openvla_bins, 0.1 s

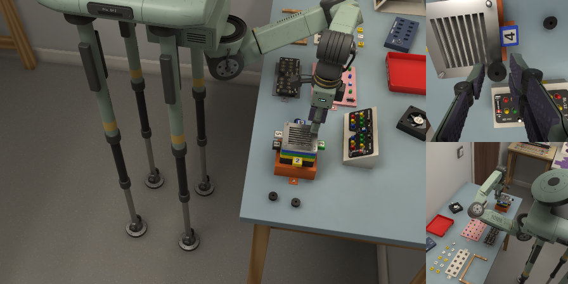R 271 -53 1204, 1 64 77, 28 -74 61, 31. Base. Camera 1025, 0 -64 -77

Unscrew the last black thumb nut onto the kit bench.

128 128 128 128 157 162 66 128 128 128
